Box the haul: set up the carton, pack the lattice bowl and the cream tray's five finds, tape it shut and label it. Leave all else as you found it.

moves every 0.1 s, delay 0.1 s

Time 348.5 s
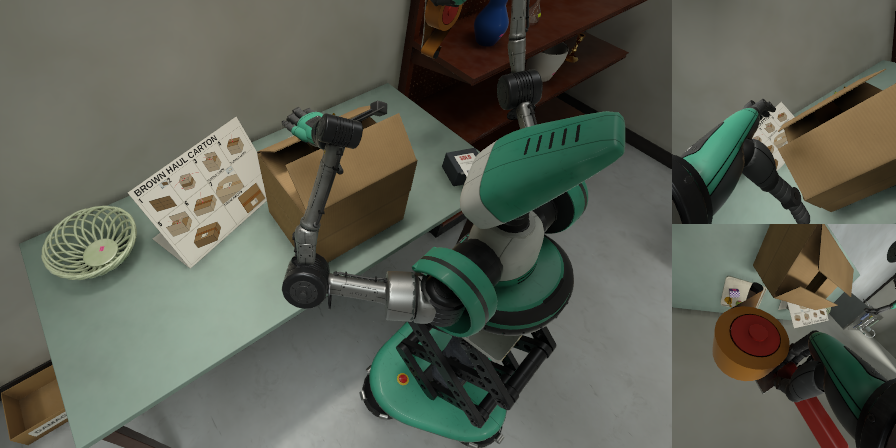C553 R566622540437524574458569441011t514533624i521557624m503562627r487553621l473554609e625663487 L489658420501597524554520418096t515536606i522371607m503370609r488369604l469375583e485690353

B496570484
B497569484
B497569484
B497568484
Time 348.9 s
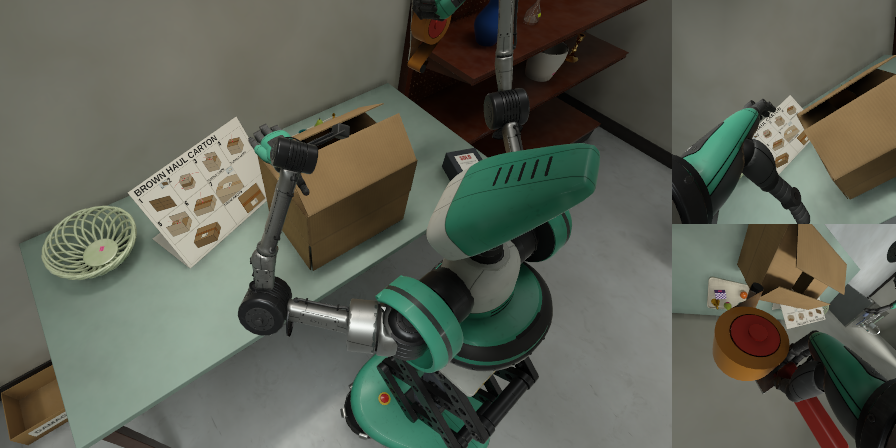C553 R554622521440524577455569443011t514533624i521557624m503562627r487553621l473554609e610663466 L472658405502597524550520416096t515536606i522371607m503370609r488369604l469375583e465690339

B496566485
B496563485
Ri499487495r501495498 B496560486
B497557487
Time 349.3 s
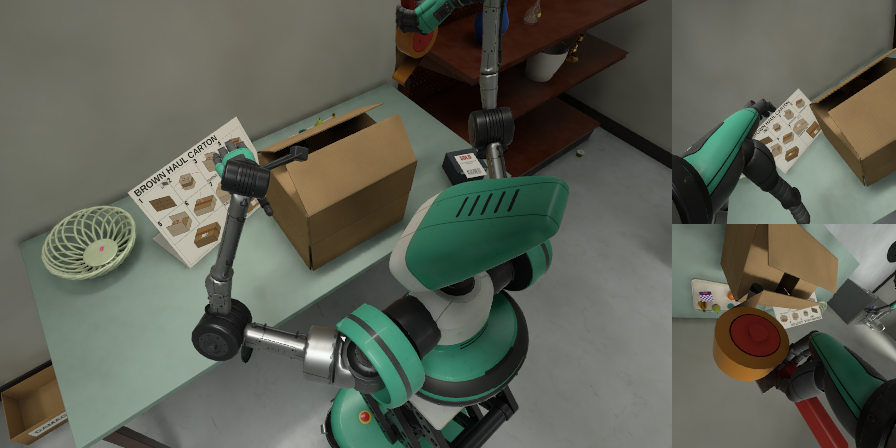C553 R541622502444524579453569446011t514533624i521557624m503562627r487553621l473554609e593663442 L453659391504597524546520413096t515536606i522371607m503370609r488369604l469375583e440690323

B497554488
B497550488
B497546489
B498542490
